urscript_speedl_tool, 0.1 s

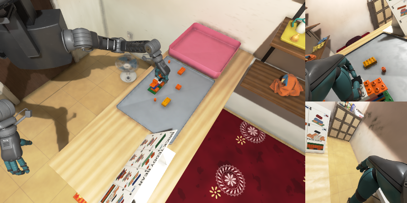R -469 770 220, 0 100 0, 21 0 -98, 96, tips 15 -12 123, 21 106 124, 4 106 125, -13 107 122. L 103 905 766, -6 100 -8, -81 -1 59, 4, tips 18 -33 107, 19 -59 108, 7 -44 64, -10 -42 57. Base. Camera 1781, 5 83 55, 100 -5 0

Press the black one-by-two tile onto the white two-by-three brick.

speedl(in_tool([0.000, 0.000, 0.000, 0.00, 0.00, 0.00]), a=5) # right
rq_move(0) # right
set_thumb([0.000, 0.000, 0.000]) # right
set_index([0.000, 0.000, 0.000]) # right
set_middle([0.000, 0.000, 0.000]) # right
set_ring([0.000, 0.000, 0.000]) # right
speedl(in_tool([0.001, -0.011, 0.003, 0.00, 0.00, 0.00]), a=5) # left
rq_move(254) # left
set_thumb([0.000, 0.000, 0.000]) # left
set_index([0.000, 0.000, 0.000]) # left
set_middle([0.000, 0.000, 0.000]) # left
set_ring([0.000, 0.000, 0.000]) # left
set_base([0.000, 0.000, 0.00])
